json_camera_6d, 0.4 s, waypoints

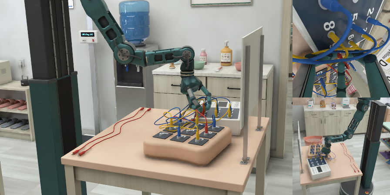R 236 46 1614, 40 85 -34, 40 -50 -77, 24, tips 0 -20 153, 17 10 152, -17 10 152. Base. Camera 552, -4 -97 -24
{"arm": {"position": [0.236, 0.046, 1.614], "rotation": [0.824, -0.166, 0.541, 0.404, -0.498, -0.768], "gripper": 0.024, "thumb": [0.000, -0.020, 0.153], "index": [0.017, 0.010, 0.152], "middle": [-0.017, 0.010, 0.152]}, "base": [0.000, 0.000, 0.000]}

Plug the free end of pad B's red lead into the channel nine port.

{"arm": {"position": [0.219, -0.007, 1.621], "rotation": [0.824, -0.163, 0.543, 0.406, -0.498, -0.766], "gripper": 0.020, "thumb": [0.000, -0.018, 0.152], "index": [0.017, 0.010, 0.152], "middle": [-0.016, 0.009, 0.152]}, "base": [0.001, 0.000, 0.000]}
